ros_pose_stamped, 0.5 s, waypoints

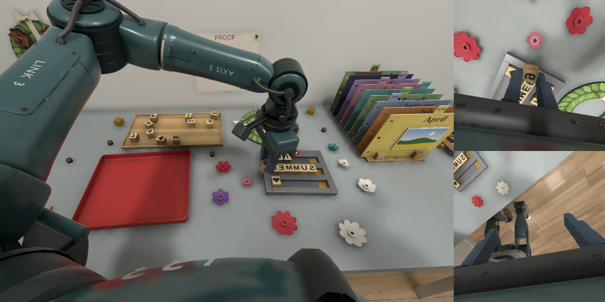R 318 -269 1135, 0 0 -100, 0 -100 0, 110. L 442 53 868, 0 1 -100, 80 60 1, 23. Base. Head 21 46. Camera 105 29 1239, 65 25 -71, 36 -93 0
right_pose: {position: {x: 0.3182, y: -0.2686, z: 1.1350}, orientation: {x: 1.000, y: 0.000, z: 0.000, w: 0.001}}
right_gripper: {position: 0.1100}
left_pose: {position: {x: 0.4420, y: 0.0532, z: 0.8679}, orientation: {x: 0.449, y: 0.893, z: 0.003, w: 0.000}}
left_gripper: {position: 0.0230}
base: {forward: 0.0000, left: 0.0000, turn_left: 0.000}
head: {pan: 0.368, tilt: 0.796}

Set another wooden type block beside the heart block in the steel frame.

right_pose: {position: {x: 0.3183, y: -0.2685, z: 1.1348}, orientation: {x: 1.000, y: 0.000, z: 0.000, w: 0.000}}
left_pose: {position: {x: 0.4401, y: -0.0107, z: 0.8612}, orientation: {x: 0.569, y: 0.822, z: 0.001, w: 0.001}}
left_gripper: {position: 0.0170}
base: {forward: -0.0001, left: 0.0001, turn_left: 0.000}
head: {pan: 0.365, tilt: 0.795}
